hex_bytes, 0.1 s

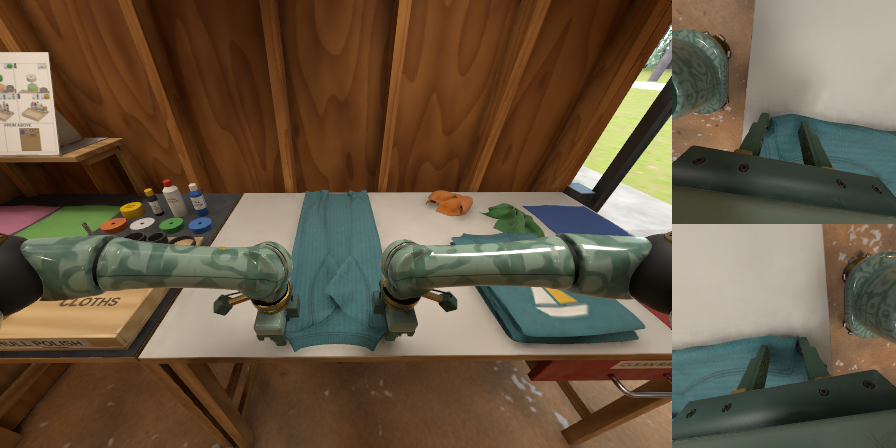R 115 481 298, -1 99 14, 1 14 -99, 42. L -115 482 289, 0 99 11, 0 -11 99, 42. Base. Head 0 35. Camera 1317, 0 58 82, 100 0 0

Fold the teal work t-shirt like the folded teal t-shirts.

80C7F8800800800800B1A7F680F803800800800A9E800800800800800
